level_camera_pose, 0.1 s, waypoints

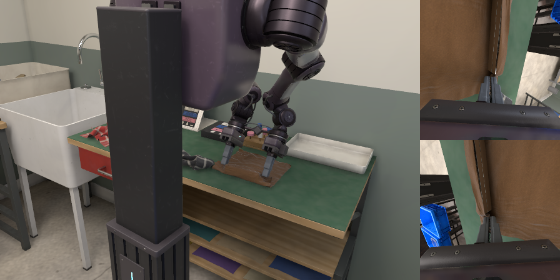R 208 556 1053, -30 84 -44, 47 54 70, 2. L 68 556 1141, -30 85 -44, -47 -53 -70, 2. Base. Camera 1404, 1 38 92, 100 -2 0
R552639513470584456547554570002 L517639535470585456453447430002 B500500500

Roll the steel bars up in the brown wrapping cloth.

R552639513470584456547554570000 L517639535470585456453447430000 B500499500
